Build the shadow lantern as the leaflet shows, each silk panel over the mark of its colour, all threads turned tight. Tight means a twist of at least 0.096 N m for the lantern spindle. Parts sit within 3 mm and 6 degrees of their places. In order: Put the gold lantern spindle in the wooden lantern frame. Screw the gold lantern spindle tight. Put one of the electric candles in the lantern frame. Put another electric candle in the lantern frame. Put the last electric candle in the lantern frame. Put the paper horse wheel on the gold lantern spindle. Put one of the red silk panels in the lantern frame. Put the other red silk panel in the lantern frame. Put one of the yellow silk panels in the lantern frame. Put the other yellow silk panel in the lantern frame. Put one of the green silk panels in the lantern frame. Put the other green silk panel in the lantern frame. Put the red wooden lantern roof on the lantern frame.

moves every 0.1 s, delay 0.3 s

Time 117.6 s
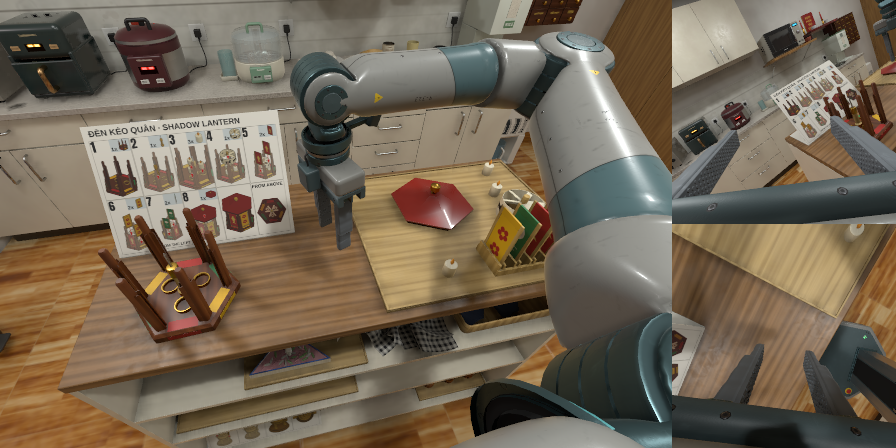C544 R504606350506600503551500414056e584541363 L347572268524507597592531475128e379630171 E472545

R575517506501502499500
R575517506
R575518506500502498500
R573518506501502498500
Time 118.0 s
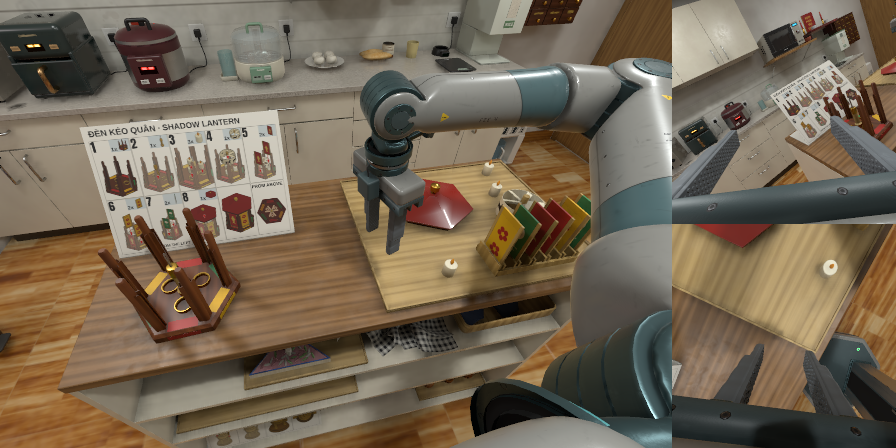C544 R527611352507600504549500413056e608546352 L347572268524507597592531475128e379630171 E472545

R569520506501502498500
R562520505
R548520504501502499500
R533517502
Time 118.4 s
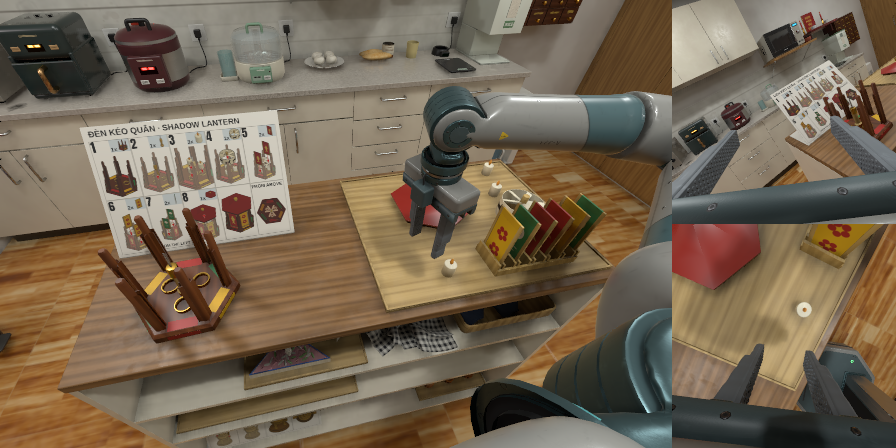C544 R550617355508600504547500412056e628551336 L347572269524507597592531475128e378630171 E472545

R518512501
hold
hold
hold
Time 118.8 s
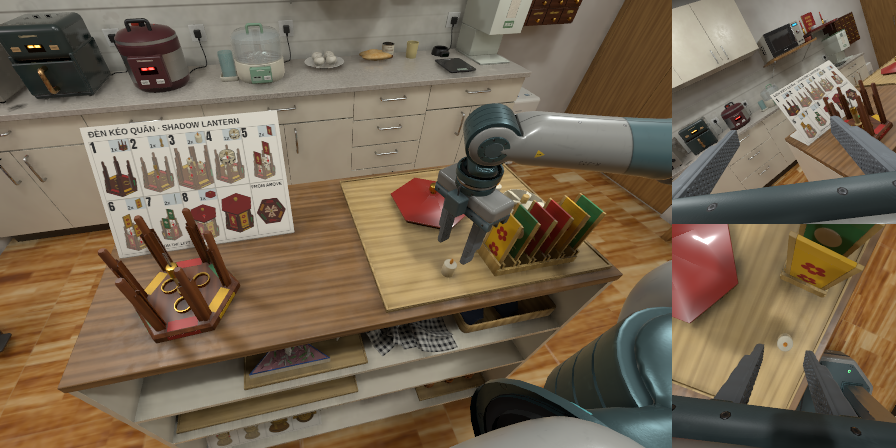C544 R562623356509600504546500411056e636553325 L347572269524507597592531475128e378630172 E472545

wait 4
R499500499
hold
hold
hold
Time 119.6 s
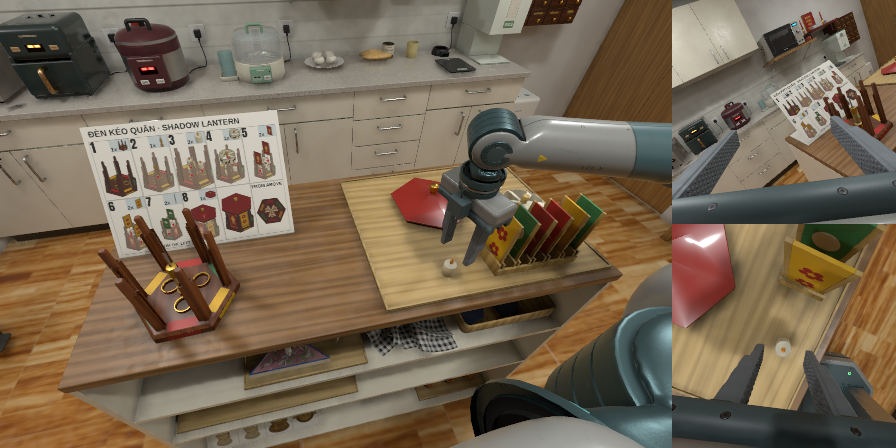C544 R563624356509599505546500411056e637553325 L347572269523507597592531476128e378630172 E472545

R500499499
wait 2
R500503499500500500488
R500509499
R501517499
R501524499
